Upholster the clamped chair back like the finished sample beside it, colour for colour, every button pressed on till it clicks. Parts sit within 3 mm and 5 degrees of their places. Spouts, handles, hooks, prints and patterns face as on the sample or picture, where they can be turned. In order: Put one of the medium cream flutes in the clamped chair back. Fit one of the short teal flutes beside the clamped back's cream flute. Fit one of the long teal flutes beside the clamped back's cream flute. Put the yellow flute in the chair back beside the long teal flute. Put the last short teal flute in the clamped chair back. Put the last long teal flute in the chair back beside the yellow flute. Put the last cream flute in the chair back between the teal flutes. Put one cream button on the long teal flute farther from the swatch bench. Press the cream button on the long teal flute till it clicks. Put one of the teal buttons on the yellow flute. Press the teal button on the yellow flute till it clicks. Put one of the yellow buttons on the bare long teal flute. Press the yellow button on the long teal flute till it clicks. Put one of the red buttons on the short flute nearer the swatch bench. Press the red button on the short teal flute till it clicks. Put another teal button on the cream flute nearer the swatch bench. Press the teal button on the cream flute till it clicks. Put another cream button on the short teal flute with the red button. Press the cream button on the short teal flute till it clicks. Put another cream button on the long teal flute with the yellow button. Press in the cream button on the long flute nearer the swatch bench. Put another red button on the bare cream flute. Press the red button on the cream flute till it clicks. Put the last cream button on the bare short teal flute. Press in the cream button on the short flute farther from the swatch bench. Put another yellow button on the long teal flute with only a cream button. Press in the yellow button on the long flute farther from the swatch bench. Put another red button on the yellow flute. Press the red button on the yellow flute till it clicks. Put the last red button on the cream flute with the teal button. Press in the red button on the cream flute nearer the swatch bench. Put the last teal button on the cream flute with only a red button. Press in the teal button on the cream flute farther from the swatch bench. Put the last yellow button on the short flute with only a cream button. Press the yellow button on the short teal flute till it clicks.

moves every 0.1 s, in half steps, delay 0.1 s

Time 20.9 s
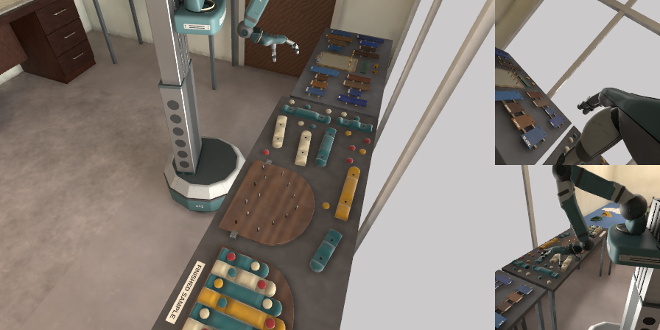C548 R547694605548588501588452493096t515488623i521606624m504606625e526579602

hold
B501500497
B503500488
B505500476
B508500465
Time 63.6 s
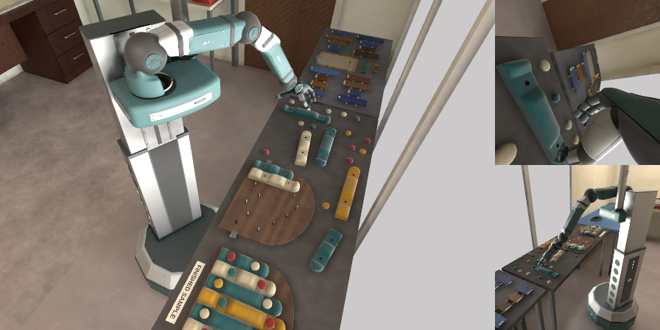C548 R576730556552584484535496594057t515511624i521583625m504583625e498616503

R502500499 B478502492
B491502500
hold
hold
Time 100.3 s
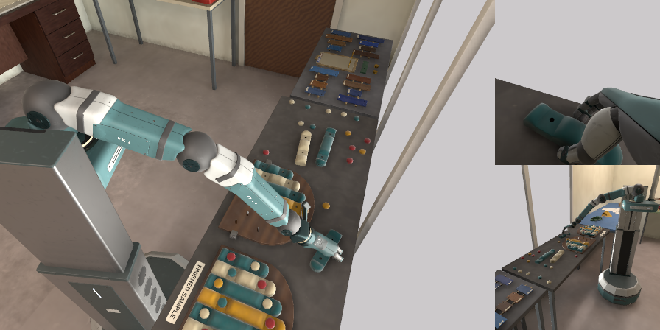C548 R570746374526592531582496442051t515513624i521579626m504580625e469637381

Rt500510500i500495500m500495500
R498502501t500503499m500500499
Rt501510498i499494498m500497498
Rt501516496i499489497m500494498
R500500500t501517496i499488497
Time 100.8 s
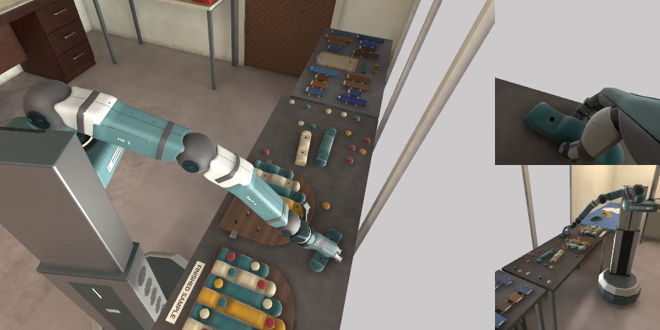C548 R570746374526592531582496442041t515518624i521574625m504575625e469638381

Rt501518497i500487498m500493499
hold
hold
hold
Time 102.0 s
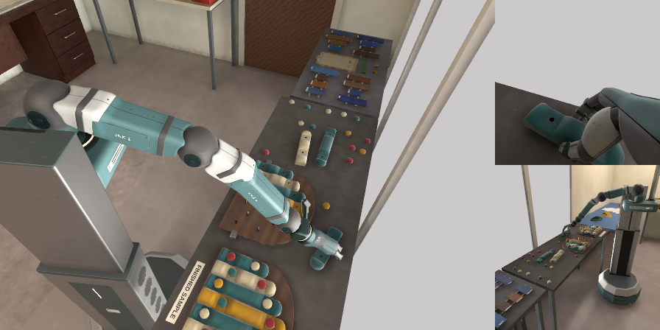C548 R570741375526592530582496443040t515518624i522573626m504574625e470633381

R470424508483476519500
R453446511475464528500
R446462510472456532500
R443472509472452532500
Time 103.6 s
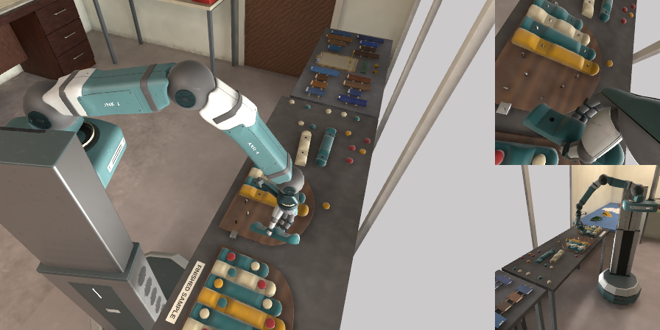C548 R523719376461582457559558557040t515518624i522573626m504574625e470593385

R453504502504444528500
R453504502507446528500
R455504503510446526500
R456506504512446525500
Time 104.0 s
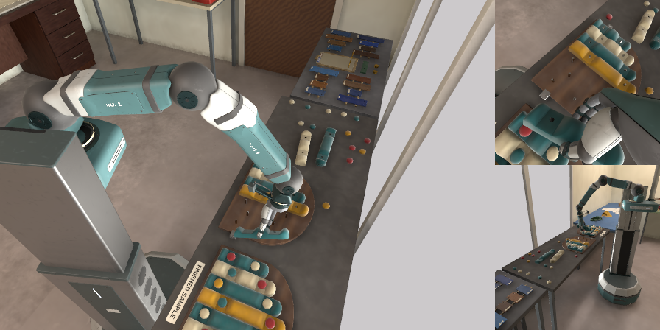C548 R512719376466576445518563576040t515518624i522573626m504574625e471594386

R458508503515448526500
R458508503518448527500
R461510504519448526500
R462512506522450527500
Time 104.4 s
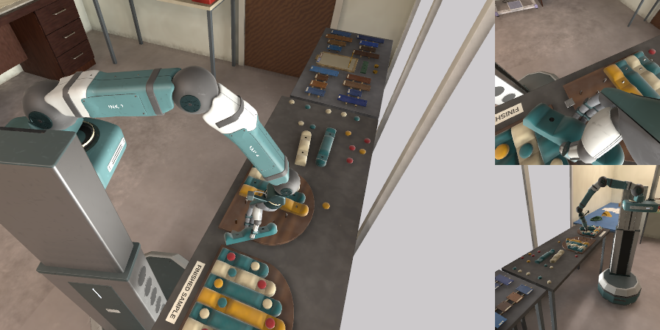C548 R504721376475577442474552581040t515518624i522573626m504574625e472597387

R463512507524450526500
R466514508528450525500
R466518508528452525500
R465522511531456526500
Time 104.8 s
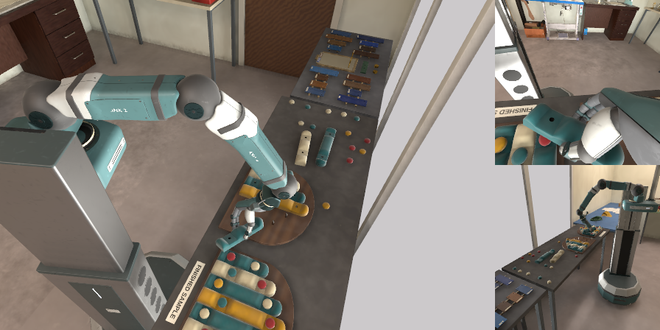C548 R496724378480584450437528572040t515518624i522573626m504574625e473603389

R469522511530460524500
R473522509530464520500
R479518507522474515500
R487512505515484510500
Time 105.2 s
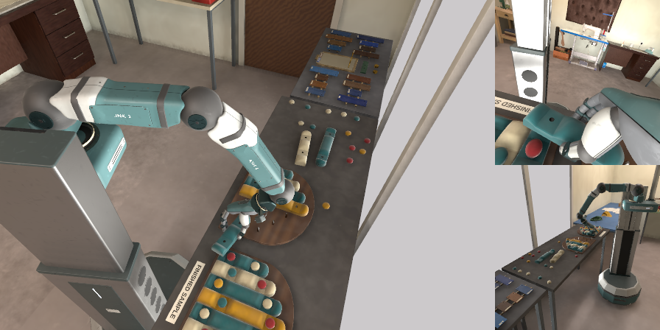C548 R489729381479591463416502553040t515518624i522573626m504574625e473611390

R492504502507492505500
R498500501
R500500500
hold
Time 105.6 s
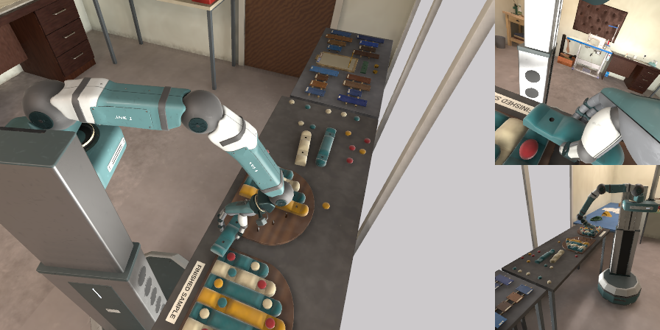C548 R488731381478592467413497549040t515518624i522573626m504574625e473614390

B501500500
B510500499
B525500497
B539500496
B547500496
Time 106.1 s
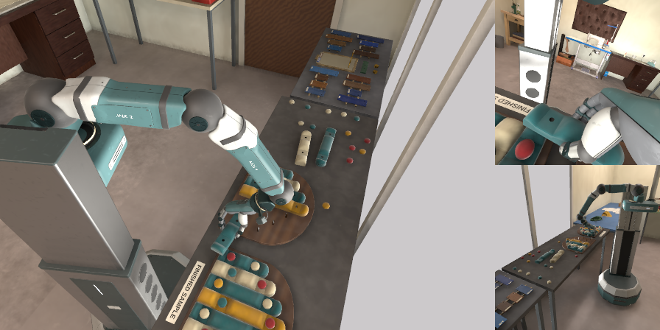C548 R488731384477592467413496550040t515518624i522573626m504574625e474614394

B547500496
B538500497
B522500498
B508500498
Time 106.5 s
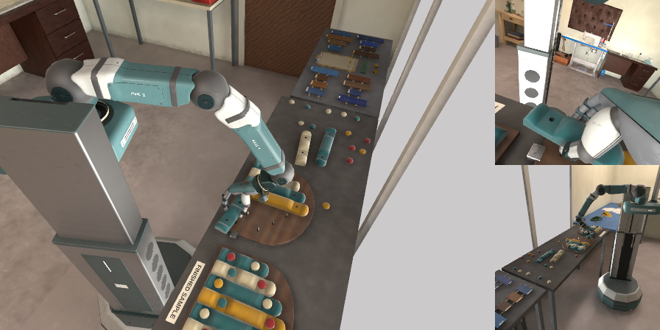C548 R490731404477591467414497551040t515518624i522573626m504574625e476614412

B504500493
B508500486
B515500478
B520500471
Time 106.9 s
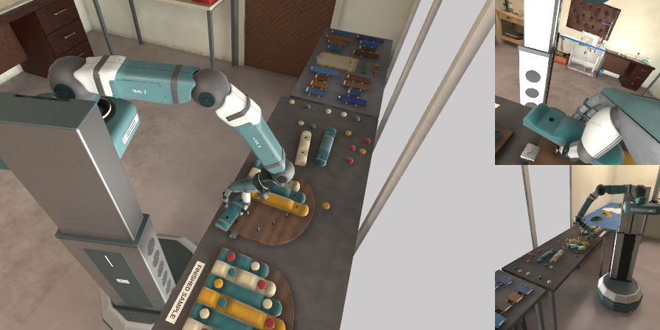C548 R491731404476592468415497552040t515518624i522573626m504574625e476614414

R500500500 B525499464
B530499457
B535499452
B539498447
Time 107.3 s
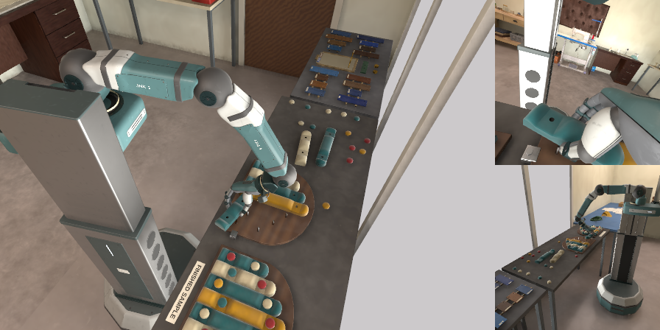C548 R492731404473592470421497561040t515518624i522573626m504574625e479614415

B543498440
R501500497 B546497436
B549497431
B552497427
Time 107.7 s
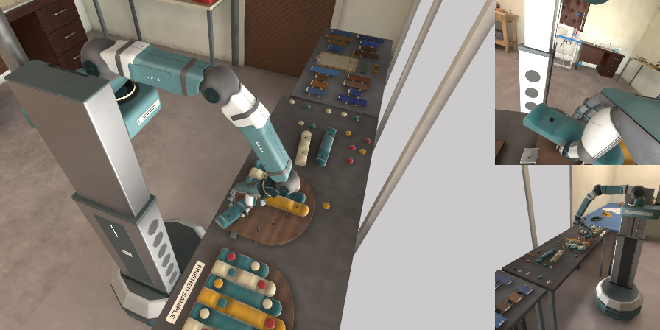C548 R494731404468592476433497574040t515518624i522573626m504574625e483614417

B555496424
B557496420
B558496419
B559495418
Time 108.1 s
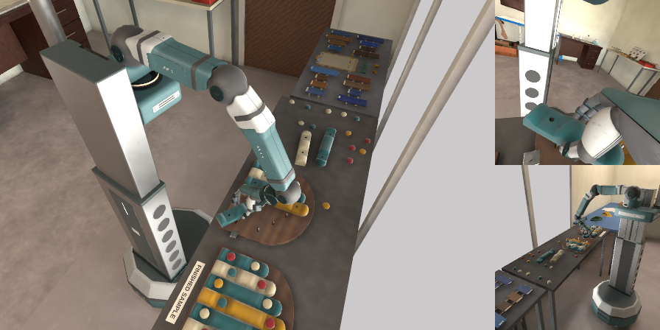C548 R496731403463592484452497588040t515518624i522573626m504574625e488614418

B559495417
B559495419
B559495420
B557495420
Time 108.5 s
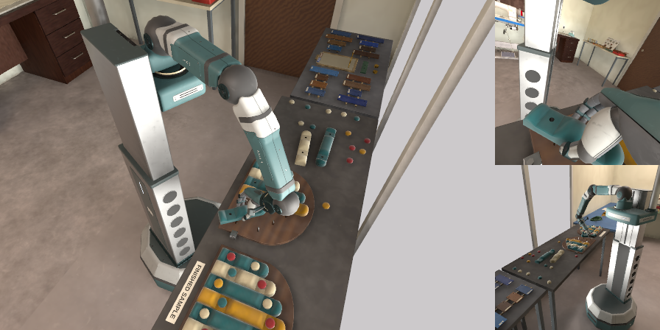C548 R498731401461592493476497597040t515518624i522573626m504574625e494614418

B556495423
B554496426
B552496430
B549496432
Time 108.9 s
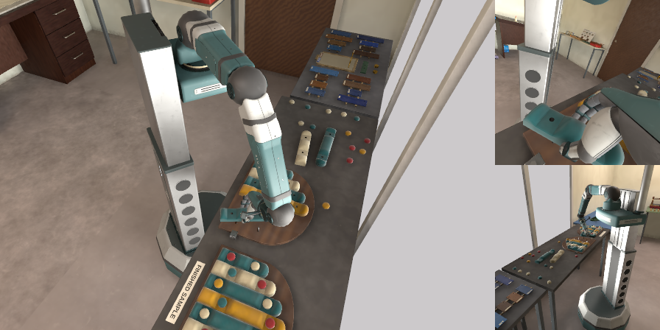C548 R500731400460592503500497600040t515518624i522573626m504574625e500614417

B545496437
B541497444
B538497449
B534498455
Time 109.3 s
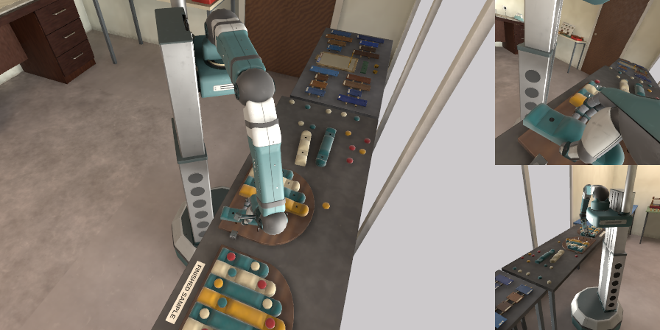C548 R501731398462592511520497598040t515518624i522573626m504574625e504614414

B529498462
R500498500 B524498469
B519498475
R500500500 B514499484
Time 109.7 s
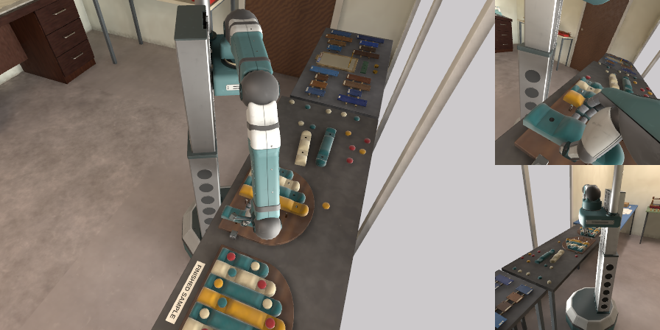C548 R501731396463592516533497594040t515518624i522573626m504574625e507614412

R501500502 B509499490
hold
hold
hold
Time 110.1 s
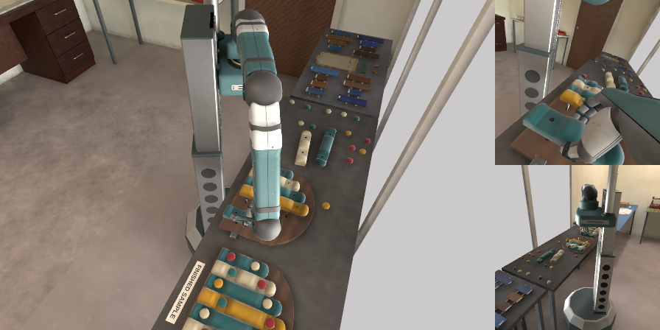C548 R503731396464592517535497593040t515518624i522573626m504574625e509614412

R500500500
hold
hold
hold
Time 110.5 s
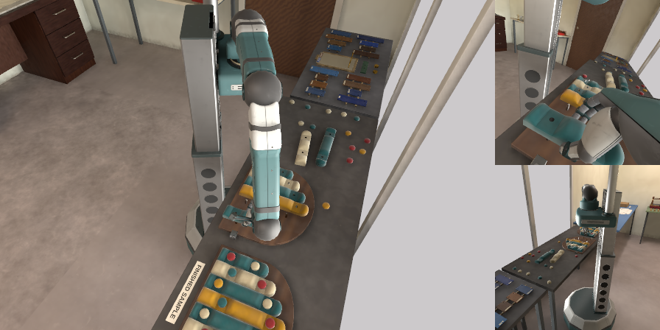C548 R502731396464592517536497593040t515518624i522573626m504574625e509614412

hold
hold
R503510501498500501500 B500500500
R504522500498502504500
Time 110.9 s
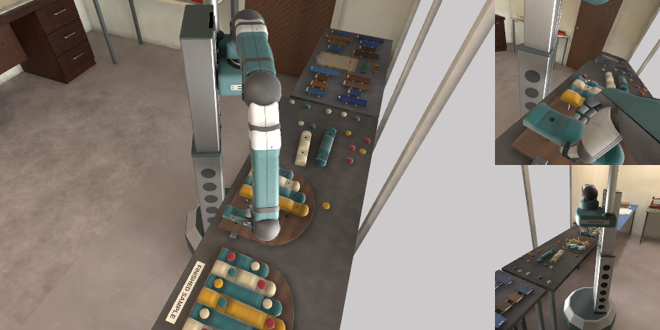C548 R502731396464592517536497593040t515518624i522573626m504574625e508614412

R504522500
R503518501t500519496i499488497
R500516500
R500514500
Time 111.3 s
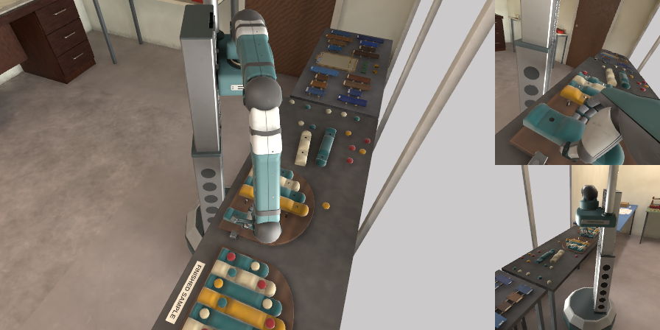C548 R503735396462591517537498593040t515518624i521573626m504574625e509618412

R500512500
R500512500
R500516500
R500520500
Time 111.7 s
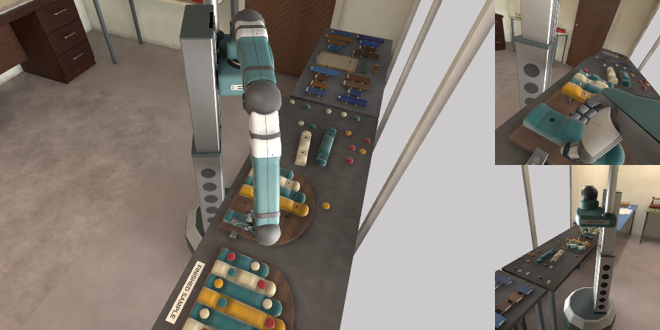C548 R503738396462591517537498593040t514518624i521573625m504574625e509621412

R501520502
R501516502
R501510502
hold
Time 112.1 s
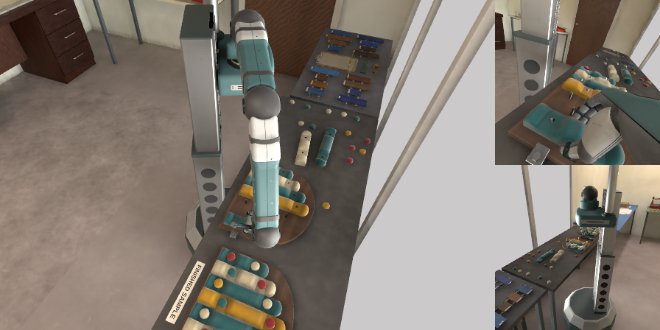C548 R503742396462591517537498593040t514518624i521573625m504574625e509625412

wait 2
Rt501509499i500494499m500497499
Rt500501500i500500501m500499500
Rt500498500i500502500m500502500
Rt500496500i500504500m500505500
hold
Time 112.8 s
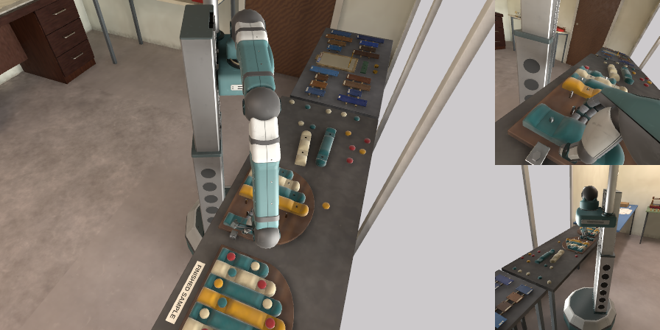C548 R503743396462591517537498593043t514516625i521574626m504574626e509626413

Ri500503500
Rt500501500i500502500
Ri500502500
R500492500t501497500i500505500m500504500
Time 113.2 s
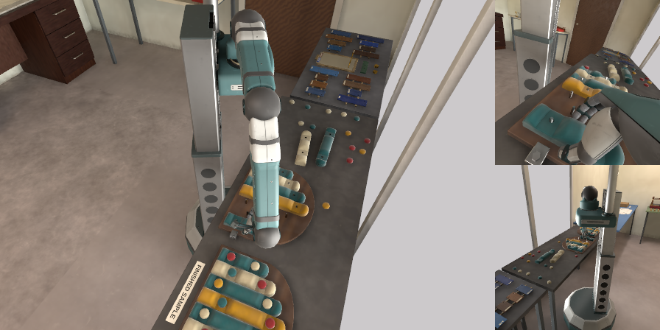C548 R503743396462591517537498593050t514514624i521578626m504579625e509626413

R500478500i500505500
R502460503
R509444511500498500500t500499500
R531446533500490500500
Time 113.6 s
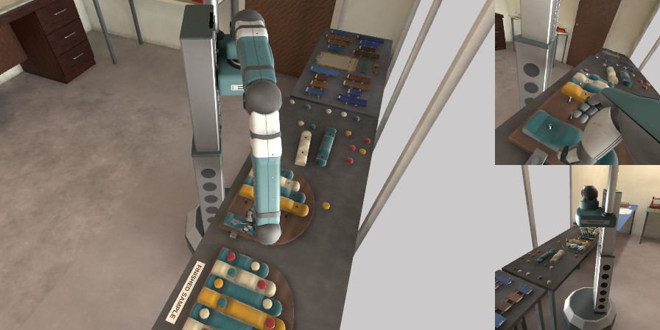C548 R503736397462591516536499593057t515511624i521583626m504582625e509620412

R560464565501480502500
R578480587501472502500
R580488595503468501500
R576492597503466501500
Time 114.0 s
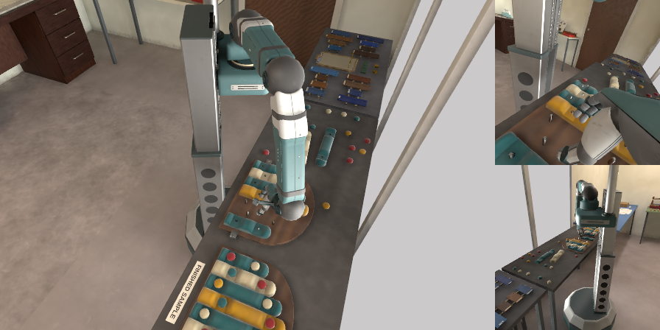C548 R517729411459591509520499598057t515511624i521583626m504583625e521605414

R575496598503462501500
R575498598503460501500
R575498598501456502500
R574498596501454502500
